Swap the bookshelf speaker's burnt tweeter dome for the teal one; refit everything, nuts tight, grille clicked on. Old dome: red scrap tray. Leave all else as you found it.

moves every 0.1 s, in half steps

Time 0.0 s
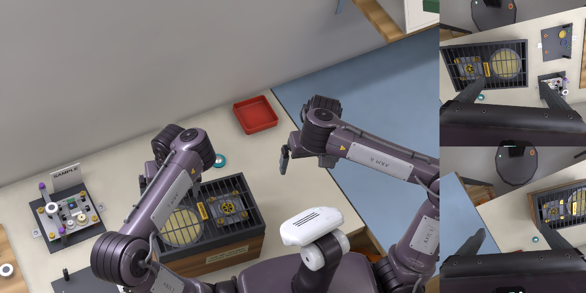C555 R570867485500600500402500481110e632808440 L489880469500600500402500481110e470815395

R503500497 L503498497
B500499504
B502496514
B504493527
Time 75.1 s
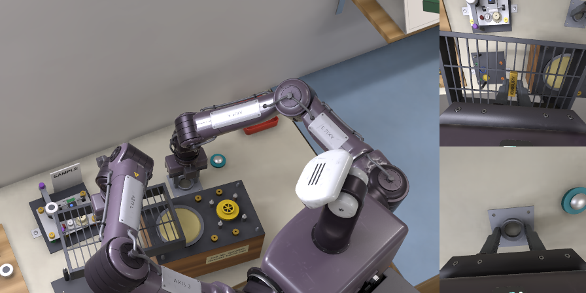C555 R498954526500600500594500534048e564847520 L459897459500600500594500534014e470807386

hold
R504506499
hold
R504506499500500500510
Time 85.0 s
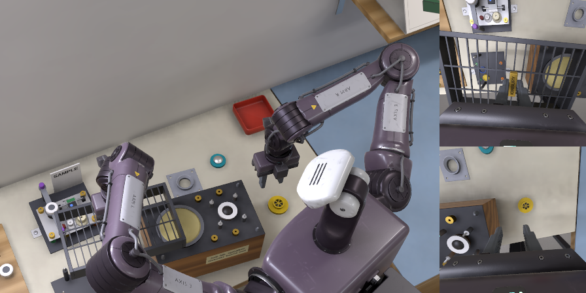C555 R555914504500600500594500535040e620824531 L459897459500600500594500534014e470807387

R430462445e412440476
R425476443e406458476
R424486442e403478479
R427494445e408490478
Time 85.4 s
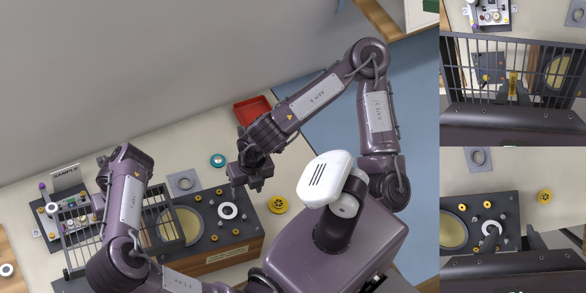C555 R538908492501600500594499535053e599814525 L459897459500600500594500534014e470807387

R436498452e419496475
R455498465
R474498477
R492500491
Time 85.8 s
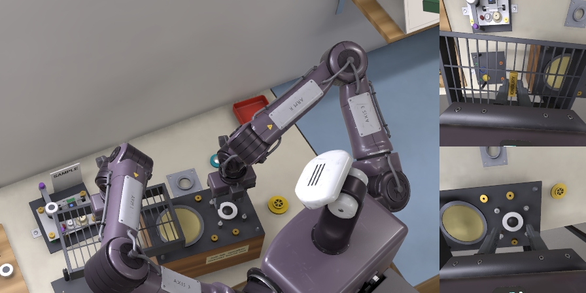C555 R526908483501600500594499535053e586813521 L459898459500600500594500534014e470807386

R501500499
hold
hold
hold
hold
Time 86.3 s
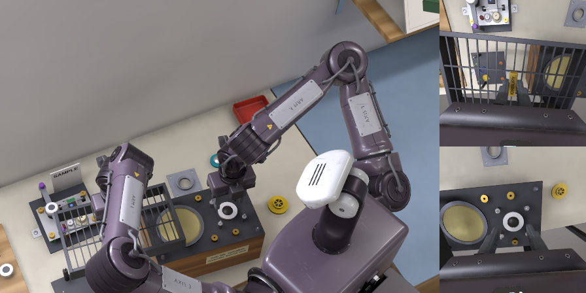C555 R526908483500600500594500535053e586813521 L459898459500600500594500534014e470807386

R506498500
hold
R506500500
hold
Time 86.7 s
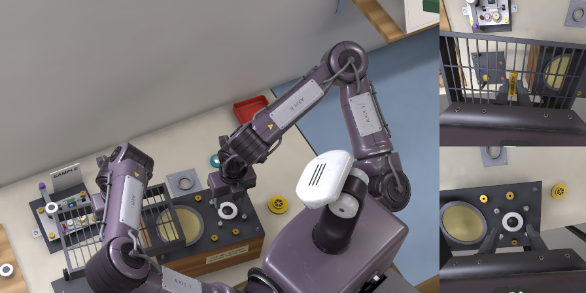C555 R526908484500600500594500535053e586813521 L459898459500600500594500534014e470807386

hold
hold
R503508500500500500504
R503520500
R504534499
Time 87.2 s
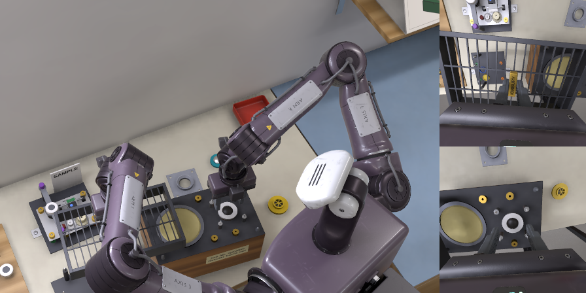C555 R526910484500600500594500535053e585814521 L459897459500600500594500534014e470807386

R504542499
R501536499
R501522499
R504510499
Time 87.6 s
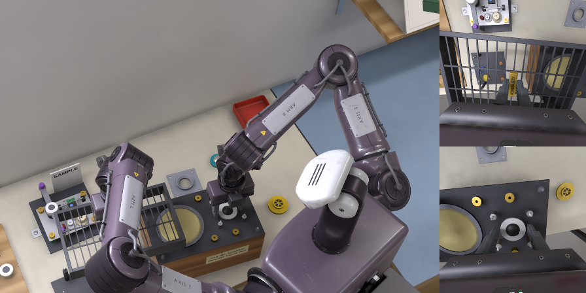C555 R526918484501600500594499535057e582818522 L459898459500600500594500534014e470807387

R504502499501500501500
hold
R503498500500500500497
R503498500
